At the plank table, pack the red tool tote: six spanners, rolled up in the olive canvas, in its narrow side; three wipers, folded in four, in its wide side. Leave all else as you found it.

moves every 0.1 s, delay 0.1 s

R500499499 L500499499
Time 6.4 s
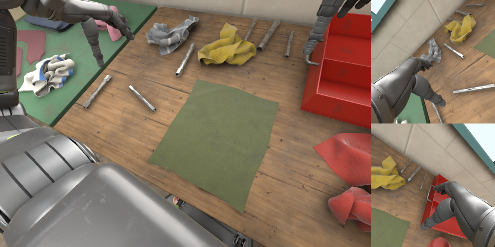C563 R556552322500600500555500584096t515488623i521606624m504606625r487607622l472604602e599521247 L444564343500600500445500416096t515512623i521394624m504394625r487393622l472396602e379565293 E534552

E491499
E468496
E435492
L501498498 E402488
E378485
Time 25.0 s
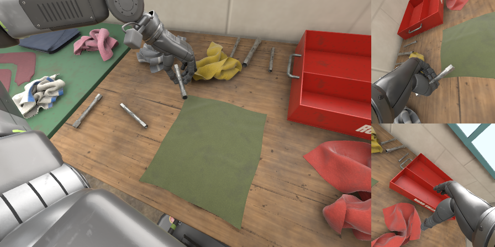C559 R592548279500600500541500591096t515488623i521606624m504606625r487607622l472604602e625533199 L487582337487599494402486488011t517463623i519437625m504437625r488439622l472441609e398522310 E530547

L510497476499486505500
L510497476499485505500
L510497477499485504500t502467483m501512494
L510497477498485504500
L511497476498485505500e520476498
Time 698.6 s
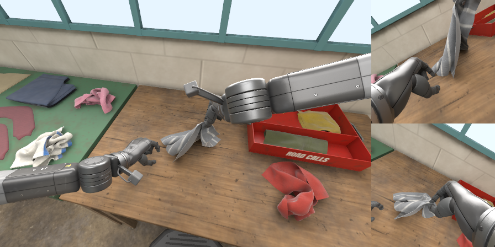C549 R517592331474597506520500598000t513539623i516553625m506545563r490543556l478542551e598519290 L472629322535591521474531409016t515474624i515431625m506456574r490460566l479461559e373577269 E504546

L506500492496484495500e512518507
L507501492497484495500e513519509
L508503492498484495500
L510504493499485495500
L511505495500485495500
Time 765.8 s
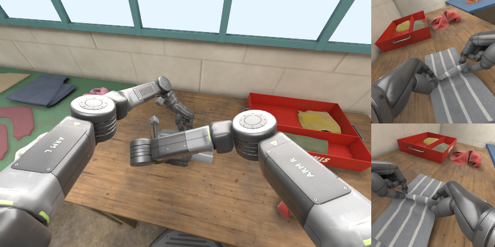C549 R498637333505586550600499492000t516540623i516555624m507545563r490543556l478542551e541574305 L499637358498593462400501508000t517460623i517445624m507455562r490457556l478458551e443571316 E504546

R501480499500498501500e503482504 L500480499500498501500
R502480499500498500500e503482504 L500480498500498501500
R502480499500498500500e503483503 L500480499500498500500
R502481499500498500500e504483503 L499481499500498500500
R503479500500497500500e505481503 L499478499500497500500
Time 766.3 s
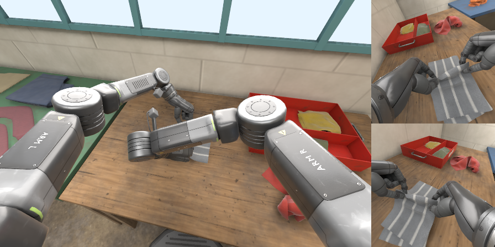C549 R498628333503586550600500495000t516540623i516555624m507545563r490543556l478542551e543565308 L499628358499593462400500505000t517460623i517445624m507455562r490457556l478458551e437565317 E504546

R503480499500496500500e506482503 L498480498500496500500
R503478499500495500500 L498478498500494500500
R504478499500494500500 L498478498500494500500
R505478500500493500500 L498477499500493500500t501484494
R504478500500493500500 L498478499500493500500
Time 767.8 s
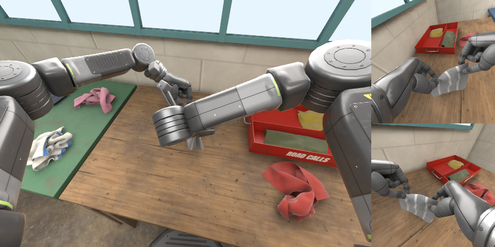C549 R509600337483587547592496540000t517540623i516555624m507545563r490543556l478542551e567537307 L500600360519593467408504461000t518459623i520445625m507455562r490457556l478458551e415547313 E504546

R518488508501486498500 L506488502501486498500
R517488508501486498500 L506488502501486498500
R517489508501487498500 L506489501501486497500
R517491509501486498500 L506490500501486497500
R515492509502486498500 L505493499502486498500e499478495
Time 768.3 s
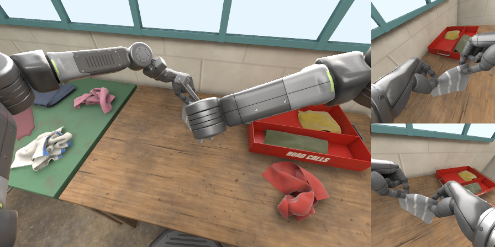C549 R518594342475587543579492561000t517540623i516555624m507545563r490543556l478542551e583531302 L503594362530592474422509439000t517459623i520444625m507455562r490457556l478458551e410541310 E504546

R514494510502486498500 L506494499502486499500
R513495509502486498500 L506495499502486499500
R513495509502486499500 L506495498502486499500
R513495510502487499500 L506495498502486499500
R513495510503487499500e523499484 L507495498502486499500e531452491
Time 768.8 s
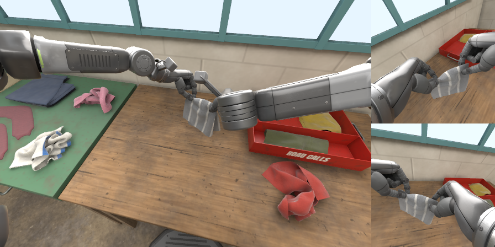C549 R525591347468587538560487579000t517540623i516555624m507545563r490543556l478542551e598529294 L506591362538591486440513421000t517459623i520444625m507455562r490457556l478458551e412526307 E504546

R511495508503489499500 L506498494500490499500e521472495
R508497505502491499500 L504499493500494499500e495505501
R505498505501493499500 L500498500501493499500e481525505
R503497505501495499500 L498495505502492499500i499518492
R503497504501495499500 L500496503502492499500
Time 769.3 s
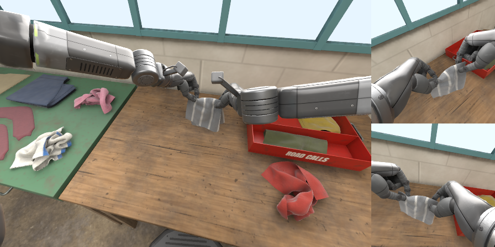C549 R529590352463586535544483588000t517540623i516555624m507545563r490543556l478542551e607530287 L508591361541591494454515412000t516459623i520444625m507455562r490457556l478458551e415519306 E504546

R507496505501492499500 L504496499502491499500
R511496507502488499500 L505495498502489498500
R512495509502487499500 L506495498502488498500
R510496508502489499500 L505496499502489499500
R507497506501492499500 L503497499502491499500
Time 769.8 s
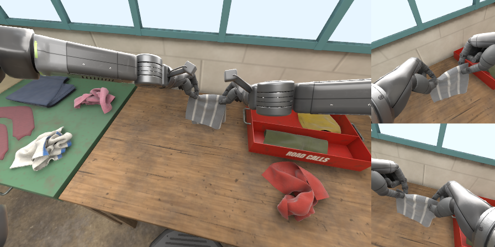C549 R533589355459586530528481594000t517540623i516555624m507545563r490543556l478542551e613531282 L510589362543590505471519406000t514459623i516444625m507455562r490457556l478458551e413525307 E504546

R504498503501495499500 L501498499501494499500
R501498501501497500500 L500498498
hold
R500499499500500500500
hold
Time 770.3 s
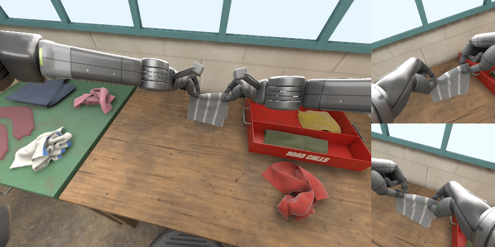C549 R536588357457586528520479596000t517540623i516555624m507545563r490543556l478542551e616531279 L511588362544589510480521404000t514459623i516444625m507455562r490457556l478458551e414527308 E504546

hold
hold
hold
R498498498 L499499500
hold
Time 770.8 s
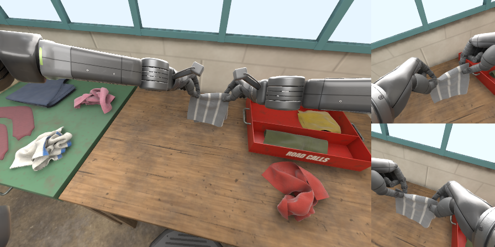C549 R536588357457586528520479596000t517540623i516555624m507545563r490543556l478542551e615531279 L511588362543589510480521404000t514459623i516444625m507455562r490457556l478458551e414527308 E504546

hold
hold
hold
hold
hold
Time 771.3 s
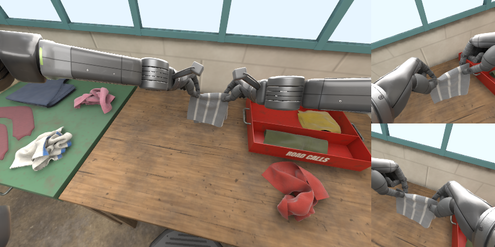C549 R535588357457586528520479596000t517540623i516555624m507545563r490543556l478542551e615531279 L511588363543589510480521404000t514459623i516444625m507455562r490457556l478458551e414527308 E504546

hold
hold
hold
L499499499
hold
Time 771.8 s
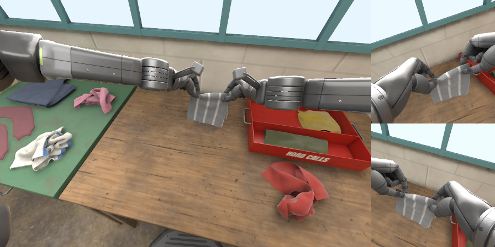C549 R535588357457586528520479596000t517540623i516555624m507545563r490543556l478542551e615531279 L511588362543589510479521404000t514459623i516444625m507455562r490457556l478458551e414527308 E504546

hold
hold
R500498501500499500500 L500498500501499500500
R500497503500498500500 L500496501501498500500
R501495506501497500500 L501494502501496500500
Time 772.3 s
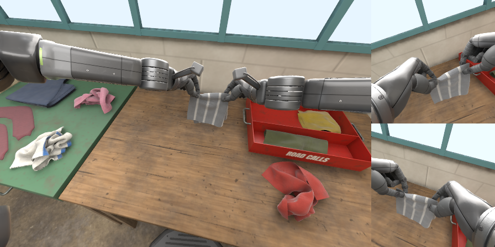C549 R535588357457586528519479596000t517540623i516555624m507545563r490543556l478542551e615531279 L511588363543589511480521404000t514459623i516444625m507455562r490457556l478458551e414527308 E504546

R502492508502496500500 L501492504502495499500
R503490511502494500500 L502491505502494499500
R503489513503493500500 L502490506502493500500
R502489514503493500500 L502489506503493500500
R502489513502493499500 L502489506503493500500
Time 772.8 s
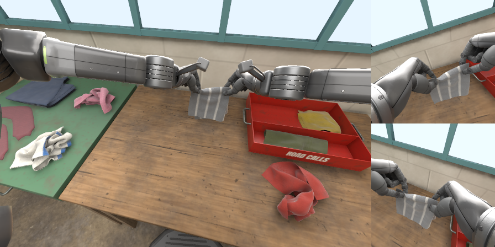C549 R537585363455585526511476597000t517540623i516555624m507545563r490543556l478542551e615529278 L512585366543589517489524403000t514459623i516444625m507455562r490457556l478458551e416527309 E504546

R502490512502493499500e494487501 L502490506502493500500
R502491510502494500500 L501491505502494500500
R501493507502496500500 L500494503
R501496504e499501501 L500496502501498500500
R500497501501499500500e500503501
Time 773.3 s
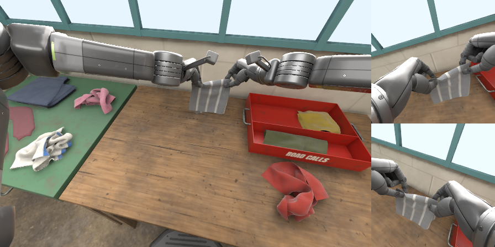C549 R538581369453585524500473596000t517540623i516555624m507545563r490543556l478542551e613525279 L513581369540588525499527404000t514459623i517444625m507455562r490457556l478458551e420526310 E504546

R500498500e501502500
Re499500501
hold
hold
B500499496
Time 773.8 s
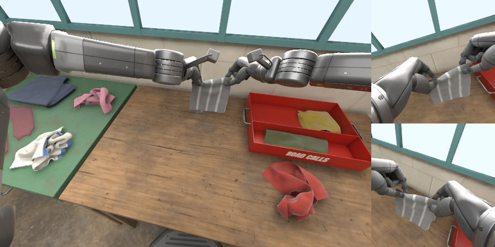C549 R538580369453585524499472596000t517540623i516555624m507545563r490543556l478542551e613525279 L513580369540588525500528404000t514459623i517444625m507455562r490457556l478458551e420525310 E504546

B500496483
B500493466
B500490450
B500487440
B500486436
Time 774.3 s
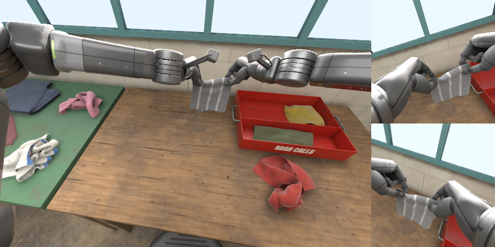C549 R538580369453585524499472596000t517540623i516555624m507545563r490543556l478542551e614525279 L513580369540588525500528404000t514459623i516444625m507455562r490457556l478458551e421525310 E504546

B500486437
B500488444
B500491455
B500494470
B500497487
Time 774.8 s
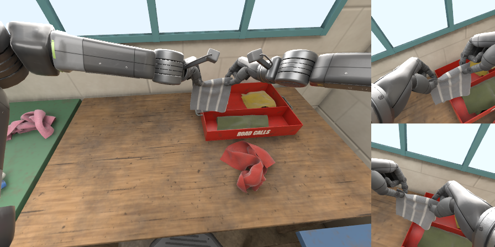C549 R538580369452584524500472596000t517540623i516555624m507545563r490543556l478542551e612525279 L513580369540588525500528404000t514459623i516444625m507455562r490457556l478458551e419525310 E504546

hold
hold
hold
hold
hold
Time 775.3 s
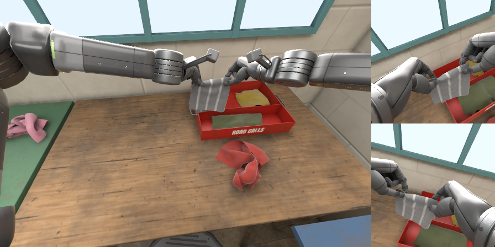C549 R538580369453585524499472596000t517540623i516555624m507545563r490543556l478542551e613525279 L513580369540588525500528404000t514459623i516444625m507455562r490457556l478458551e421525310 E504546

hold
hold
hold
hold
R499499499
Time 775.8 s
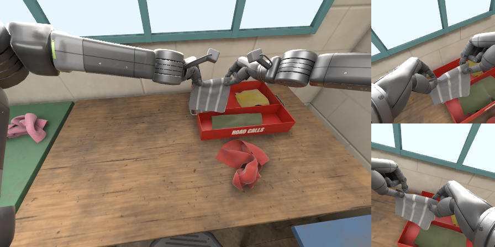C549 R538580369453585524499472596000t517540623i516555624m507545563r490543556l478542551e613525279 L513580369540588525500528404000t514459623i516444625m507455562r490457556l478458551e420525310 E504546

L499499499
hold
hold
hold
hold
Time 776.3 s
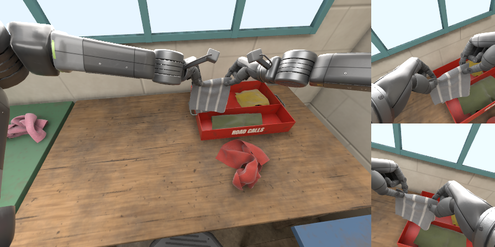C549 R538580369453585524499472596000t517540623i516555624m507545563r490543556l478542551e613525279 L513580369540588525500528404000t514459623i516444625m507455562r490457556l478458551e420525310 E504546

hold
hold
hold
hold
Re496494501
Re493488501
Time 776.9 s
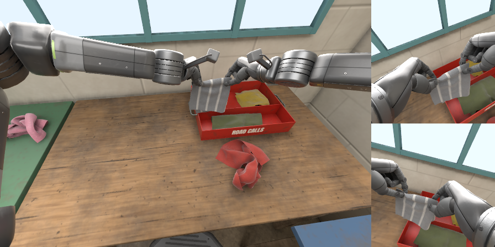C549 R538580369453585524499472596000t517540623i516555624m507545563r490543556l478542551e613525279 L513580369540588525500528404000t514459623i516444625m507455562r490457556l478458551e420525310 E504546

R499498500e492487501 L499498500
R500499503e493491502 L500499503
R502499508e494496504 L502499508501499500500
R503499515501499500500e491496507 L504500514
R506500521502499500500 L506500519501499500500
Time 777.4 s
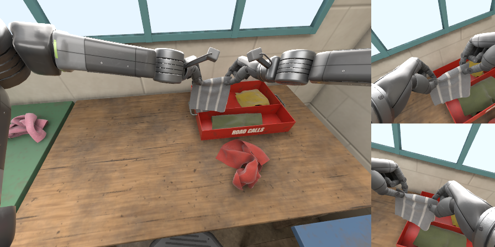C549 R539580371453585524499472596000t517540623i516555624m507545563r490543556l478542551e610521280 L514580371540588526501528404000t514459623i516444625m507455562r490457556l478458551e421526311 E504546

R507501526502498500500 L506500525502499500500
R507500528502498500500 L507499526502498500500
R505498524 L506499521502498500500
R504498519 L505499516e513504504
R504498516502500500500e483497510 L503499514502499499500e511503503
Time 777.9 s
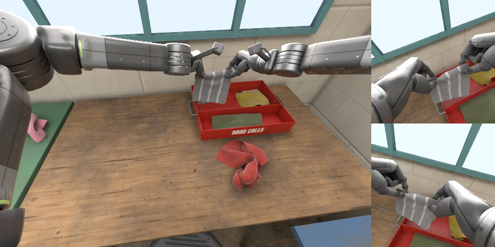C549 R542581384452584525497470595000t517540623i516555624m507545563r490543556l478542551e600516286 L517581383539587529503530405000t514459623i516444625m507455562r490457556l478458551e428529313 E504546

R504498518502499500500e490507511 L504499517502499499500e513504503
R507501524502499500500e490514514 L506500523502498500500
R508502529502499500500e487518518 L508501527502498500500
R507504530502499500500e486521518 L506503528503498500500
R504504527503499500500e488523517 L504504526504499500500
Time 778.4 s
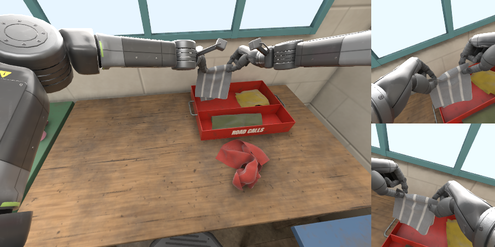C549 R545581396451583527495467594000t517540623i516555624m507545563r490543556l478542551e592519293 L521581395539586532505533406000t514459623i516444625m507455562r490457556l478458551e437531315 E504546

R502506524504500500500e490525515 L502506523504499500500
R501507522505500500500e491527514 L501507522505500500500
R501509521506500500500e490529514 L500510521505500500500
R500510521506500500500 L500510521505500500500
R500511520505501501500 L500511519505500500500
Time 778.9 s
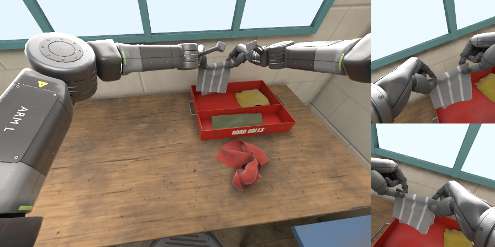C549 R547585409451581532493460592000t517540623i516555624m507545563r490543556l478542551e587531300 L522585408538584538506539408000t514459623i516444625m507455562r490457556l478458551e445539317 E504546

R499510517504500501500 L499510517505500500500
R500511514504500500500 L499511514504499500500
R499511510504500500500 L499511511504499500500
R498512508 L499512508503500500500
R498512507502501500500 L498512506502500500500
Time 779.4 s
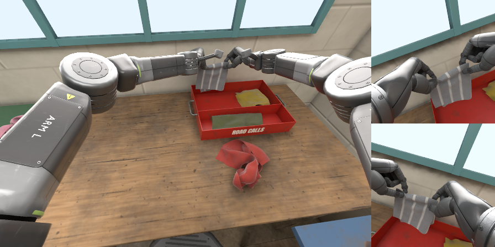C549 R547591418450578537494454589000t517540623i516555624m507545563r490543556l478542551e580545305 L523591417538581545506546411000t514459623i516444625m507455562r490457556l478458551e452548317 E504546

R498512506503501500500 L498512506502500500500
R498511505 L498511506502500500500
R498510504502500500500 L498510505502500500500
R499508503 L498508503502500500500
R499505501501500500500e472534501 L498505501
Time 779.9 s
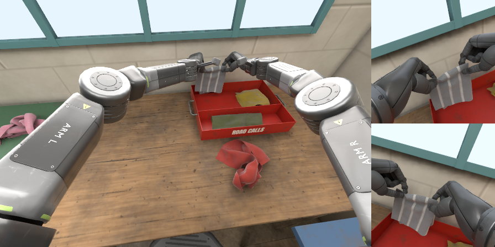C549 R547598423450577540494451587000t517540623i516555624m507545563r490543556l478542551e573556307 L522598421538580547505549413000t514459623i516444625m507455562r490457556l478458551e456555317 E504546

R497501498501500500500e475530499 L499502500
Re487516499
L499499498
hold
hold
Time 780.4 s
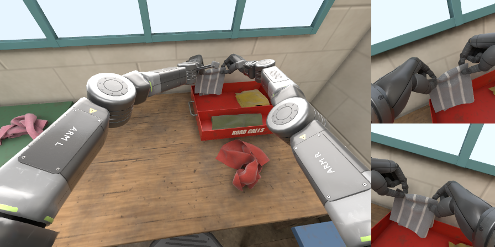C549 R547600424450577541494450586000t517540623i516555624m507545563r490543556l478542551e564568307 L522600422538579548505550413000t514459623i516444625m507455562r490457556l478458551e458557317 E504546

hold
hold
R500498497 L498498497
hold
hold
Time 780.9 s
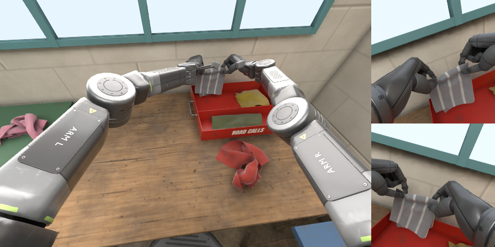C549 R547600424450576541494450586000t517540623i516555624m507545563r490543556l478542551e564567307 L522600422537579548505550413000t514459623i516444625m507455562r490457556l478458551e458557317 E504546

hold
hold
hold
hold
hold
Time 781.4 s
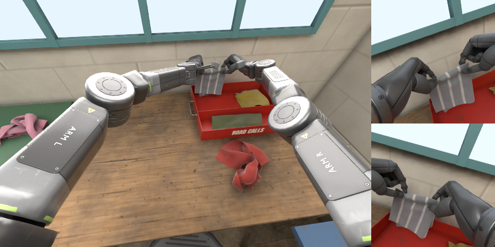C549 R547600424450576541494450586000t517540623i516555624m507545563r490543556l478542551e565567307 L522600422537579548505550413000t514459623i516444625m507455562r490457556l478458551e457557317 E504546

hold
hold
hold
hold
hold
